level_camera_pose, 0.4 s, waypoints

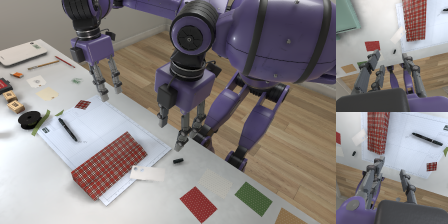R -182 444 591, 13 99 -11, -74 17 65, 52. L 34 393 377, -7 100 6, -75 -9 65, 61. Camera 632, 3 67 74, 100 -4 0
R454611398513599489426517565052 L508598344493600506425491565061

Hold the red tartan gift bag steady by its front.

R453620382522596482427528562027 L496613358492599507425490565039
